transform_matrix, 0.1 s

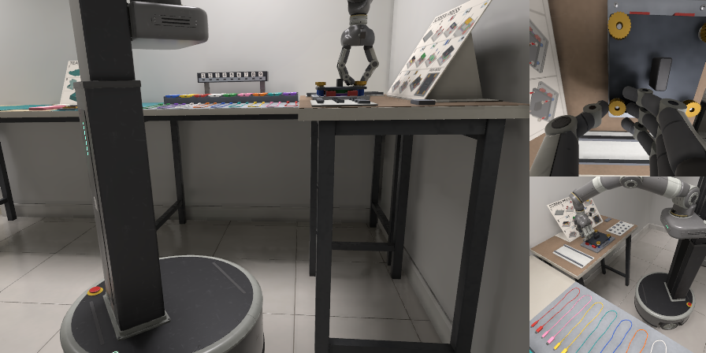R 709 -83 915, 0 0 -100, -77 64 0, 28, tips 0 -27 177, 30 17 177, 0 25 179, -30 18 176. Base. Camera -258 -996 909, 52 82 -26, 84 -54 -2
matrix: -0.640 -0.768 0.002 0.709 -0.768 0.640 0.001 -0.083 -0.002 -0.001 -1.000 0.915; gripper: 0.028; thumb: 0.000 -0.027 0.177; index: 0.030 0.017 0.177; middle: 0.000 0.025 0.179; ring: -0.030 0.018 0.176
base: 0.000 0.000 0.000

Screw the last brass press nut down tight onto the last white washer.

matrix: -0.336 -0.942 0.001 0.708 -0.942 0.336 0.002 -0.083 -0.002 -0.001 -1.000 0.916; gripper: 0.036; thumb: 0.000 -0.031 0.176; index: 0.030 0.024 0.177; middle: 0.000 0.030 0.179; ring: -0.030 0.025 0.177
